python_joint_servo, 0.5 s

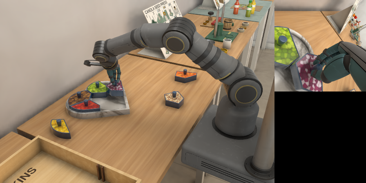R joints -28 45 -26 74 -22 63 98, 579 -6 892, 0 -2 -100, 21 -98 2, 11, tips 12 28 104, 20 50 105, 5 52 105. Torso joints 501. Base. Camera -76 826 1467, 47 -72 -51, -85 -53 -2
arm.servo_j([-0.488, 0.793, -0.448, 1.300, -0.393, 1.104, 1.705])
arm.gripper.move(0.011)
arm.move_thumb(0.012, 0.028, 0.104)
arm.move_index(0.020, 0.050, 0.105)
arm.move_middle(0.005, 0.052, 0.105)
torso.move(0.501)
base.move(0.000, 0.000, 0.000)

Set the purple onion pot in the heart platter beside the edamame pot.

arm.servo_j([-0.486, 0.804, -0.442, 1.324, -0.393, 1.064, 1.705])
arm.gripper.move(0.000)
arm.move_thumb(0.013, 0.038, 0.101)
arm.move_index(0.019, 0.045, 0.103)
arm.move_middle(0.005, 0.048, 0.103)
